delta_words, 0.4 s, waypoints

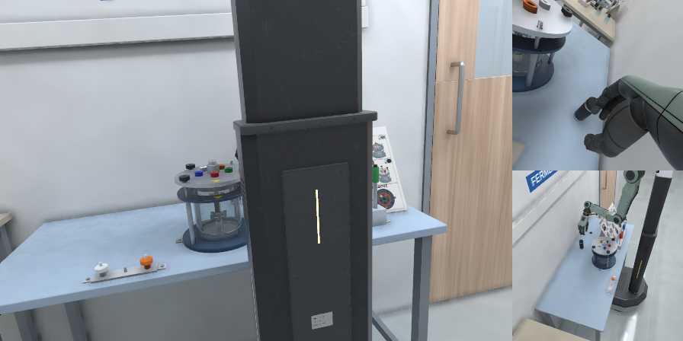R -33 285 1243, -1 100 0, -100 -1 -2, 40, tips 20 27 148, 31 86 150, 8 86 149, -13 48 80. Base. Camera 439, -2 24 97, 100 8 0

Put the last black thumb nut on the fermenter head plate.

R right 128 down 67 away 27 ccw 3 tipright 1 close 1t500500500i500499500m500500500r500500500 B500500500
